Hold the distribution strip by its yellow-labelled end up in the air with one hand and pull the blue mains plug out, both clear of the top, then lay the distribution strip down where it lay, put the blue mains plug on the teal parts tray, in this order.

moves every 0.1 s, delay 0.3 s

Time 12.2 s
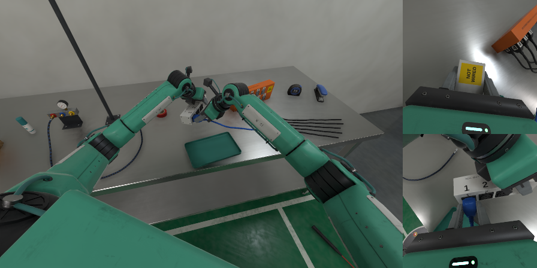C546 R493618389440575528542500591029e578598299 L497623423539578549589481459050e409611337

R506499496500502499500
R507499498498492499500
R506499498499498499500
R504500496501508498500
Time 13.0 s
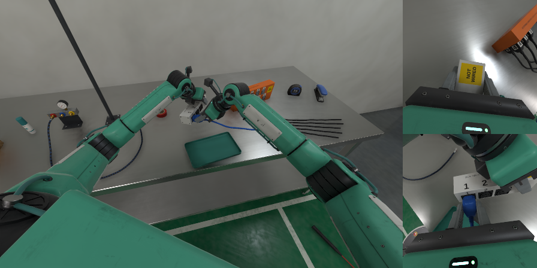C546 R494618389441576527542500591029e579597299 L496623424540578549588482456050e409611337

R501500497502506499500
R502499498500498500500
R501500500499495501500
hold
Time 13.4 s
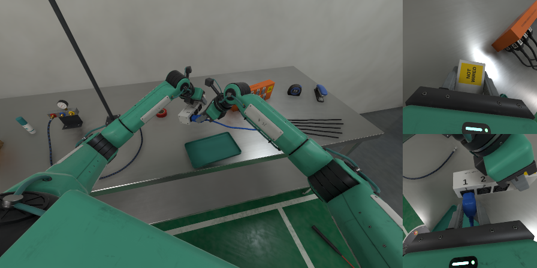C546 R495618389442576529544499590029e580597298 L496623424541578548587482455050e408611337

hold
hold
hold
R501500498
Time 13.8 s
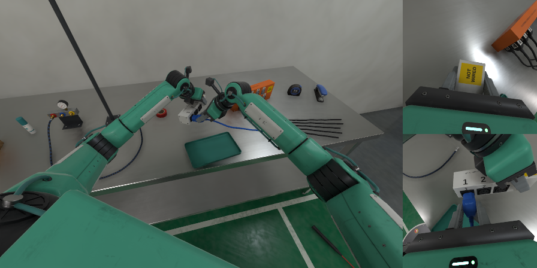C546 R495618389440576525540501592029e579596299 L496624424541578548587482455050e409611337

R503500497
R508499494
R513498490
R517498487
R516501485500499500500 L501500501500501501500
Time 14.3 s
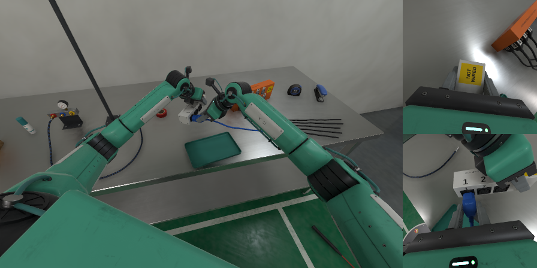C546 R495618388440576525540501592029e581597298 L496624424541578548587482455050e409611337

R513505483500498501500 L501501506501502502500
R507509481500497502500 L502503515501505502500
R502512481501497502500e507515490 L502506524502508503500
R500514482501497501500e505515490 L503508532503511504500
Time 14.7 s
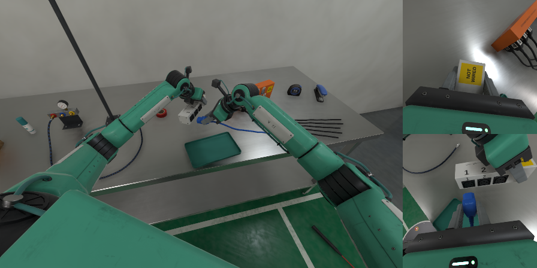C546 R501618384440576525539500592029e588599294 L496624425541578548587483454050e409610338

R498515483501498501500 L504511538504513506500
R498515483501498501500 L504514541504514506500
R498515482501497502500 L504520540504515506500
R498513483 L503526532504513506500
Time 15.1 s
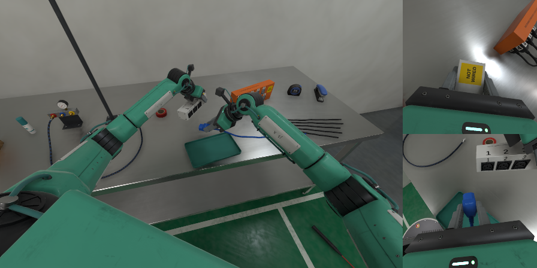C546 R502623376437574524536500593029e591605290 L497627436543578546581489442050e416606343

R498511485500498501500 L502530522503508504500
R498508489500498501500 L501529511502504502500
L500524503
L500518499
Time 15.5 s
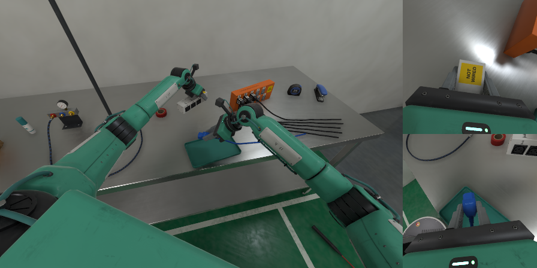C546 R501629370435572523533500594029e593610285 L499636452546579541569498427050e429600347

L500513498
L501508498500500501530
hold
hold
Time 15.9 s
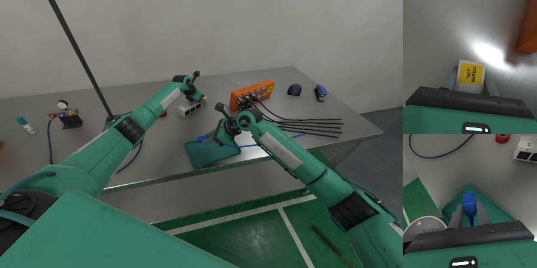C546 R500630368434572522531500595029e594611285 L499646454546578541567500426050e433602347

hold
hold
hold
hold
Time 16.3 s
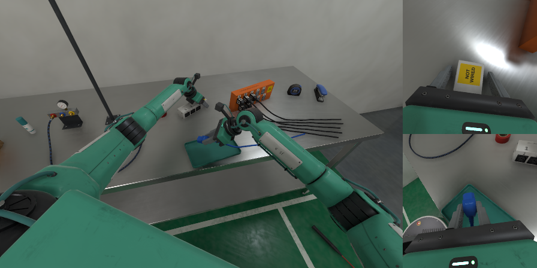C546 R500630368434572522531500595029e594611285 L499647454545579541567500426080e433602347

R497504501500505500500 L498495496
R493508504500510500500 L495489493
R490512506500515500500 L490480489
R489515507501517500500 L487472487500500500510
R491518506501517500500 L487462487e480496498
R494519504500515500500 L489455488500500499512
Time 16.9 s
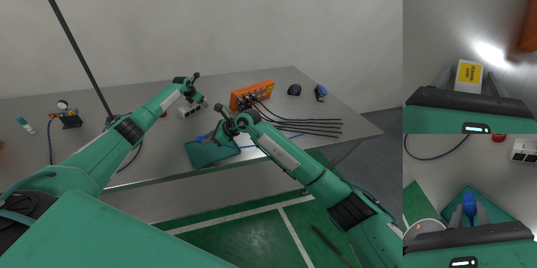C546 R498632370436572527540501592029e592613284 L498644453545579541567500426080e428602347

R497519502500510500500 L492456490
R499516500 L494462492500500500510
R501513499 L497472495
R501510499500500500510 L497482496
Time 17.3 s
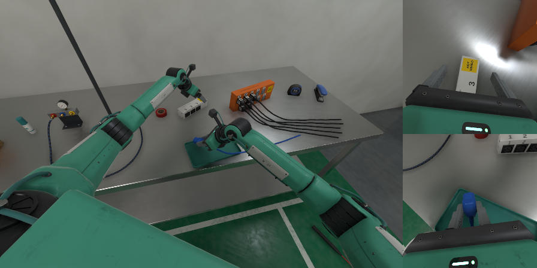C546 R495640373444572541560500580029e588618282 L493628448546579542567500426100e419600346

R501506499500500500503 L499491497
R500502499500500500497
hold
hold
